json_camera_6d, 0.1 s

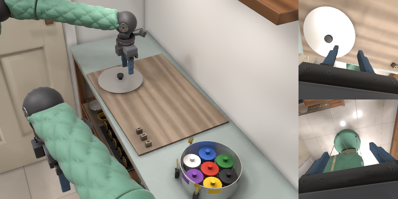R -229 177 907, -1 77 63, 45 57 -69, 110. L -90 -133 1503, 0 77 63, 46 56 -69, 52. Base. Camera 975, 1 -77 -63
{"right": {"position": [-0.229, 0.177, 0.907], "rotation": [0.892, -0.281, 0.354, 0.452, 0.567, -0.688], "gripper": 0.110}, "left": {"position": [-0.090, -0.133, 1.503], "rotation": [0.886, -0.296, 0.358, 0.464, 0.561, -0.686], "gripper": 0.052}, "base": [0.000, 0.000, 0.000]}

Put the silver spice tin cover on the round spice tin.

{"right": {"position": [-0.229, 0.177, 0.907], "rotation": [0.892, -0.281, 0.354, 0.452, 0.567, -0.688], "gripper": 0.110}, "left": {"position": [-0.117, -0.158, 1.537], "rotation": [0.890, -0.284, 0.357, 0.456, 0.565, -0.687], "gripper": 0.052}, "base": [0.000, 0.000, 0.000]}
